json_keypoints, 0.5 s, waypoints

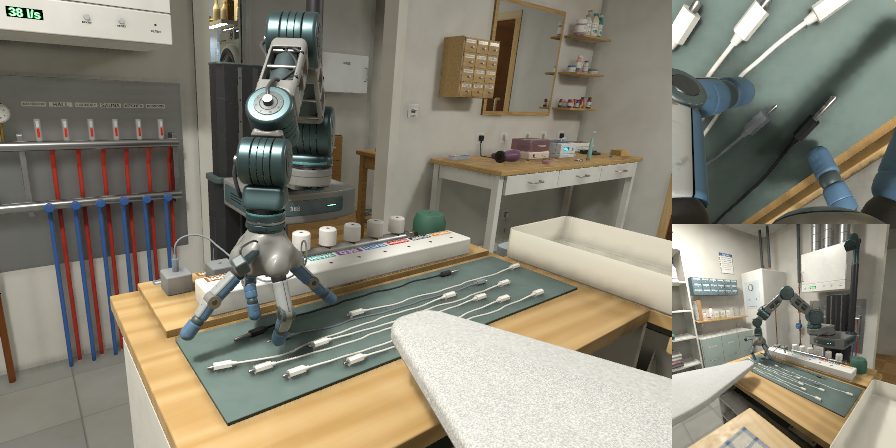R 553 -269 821, 0 0 -100, -100 0 0, 71, tips 0 -45 158, 124 0 138, 0 45 158, -124 0 138. Base. Camera 1155 -541 1180, -80 53 -28, 54 84 4
{"arm": {"points": [552.7, -268.6, 940.6, 598.5, -268.8, 820.8, 507.8, -269.1, 820.5], "thumb": [0.0, -44.7, 157.5], "index": [123.8, 0.0, 137.7], "middle": [0.0, 44.9, 157.6], "ring": [-123.8, 0.0, 138.3]}, "base": [0.0, 0.0, 0.000]}

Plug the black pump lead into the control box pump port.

{"arm": {"points": [543.6, -267.8, 958.3, 577.9, -265.1, 838.4, 509.7, -271.0, 838.3], "thumb": [0.0, -32.7, 157.6], "middle": [0.0, 32.9, 157.6], "ring": [-123.3, 0.0, 138.1]}}
